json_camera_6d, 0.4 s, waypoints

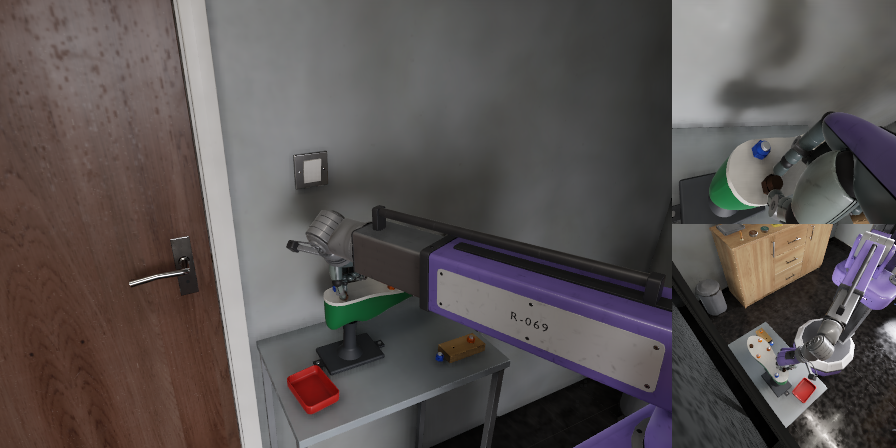R 19 154 993, 2 92 40, 39 -38 84, 0, tips 13 33 120, 20 62 122, 7 32 71, -8 28 66, -16 31 56. Base. Camera 755, -2 -91 -41
{"arm": {"position": [0.019, 0.154, 0.993], "rotation": [-0.920, -0.137, 0.367, 0.391, -0.378, 0.839], "gripper": 0.000, "thumb": [0.013, 0.033, 0.120], "index": [0.020, 0.062, 0.122], "middle": [0.007, 0.032, 0.071], "ring": [-0.008, 0.028, 0.066], "little": [-0.016, 0.031, 0.056]}, "base": [0.000, 0.000, 0.000]}

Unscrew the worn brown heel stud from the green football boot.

{"arm": {"position": [0.018, 0.156, 0.993], "rotation": [-0.705, -0.270, 0.655, 0.708, -0.298, 0.640], "gripper": 0.000, "thumb": [0.012, 0.034, 0.120], "index": [0.020, 0.061, 0.122], "middle": [0.007, 0.031, 0.071], "ring": [-0.008, 0.028, 0.066], "little": [-0.016, 0.031, 0.057]}, "base": [0.000, 0.000, 0.000]}
